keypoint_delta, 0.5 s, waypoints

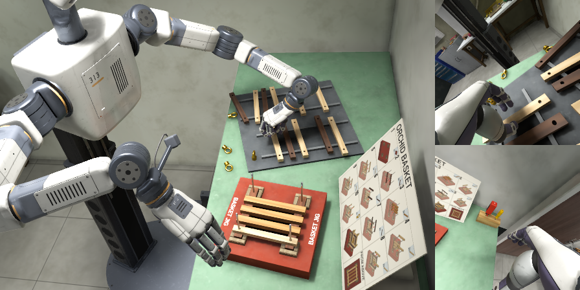R -132 770 511, 0 100 0, 87 0 -50, 96, tips 15 -12 123, 21 106 124, 4 106 125, -13 107 122, -28 104 102. L 65 1135 1187, -1 100 0, 99 1 10, 26, tips 15 -26 124, 24 -67 125, 6 -67 125, -10 -40 66, -22 -39 59. Base. Camera 1198, -9 70 71, 99 12 0

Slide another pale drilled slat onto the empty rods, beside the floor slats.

R501500500 L500514499505501500496501499t500499500i500501500m500502500r500500500l500500500 B500499500
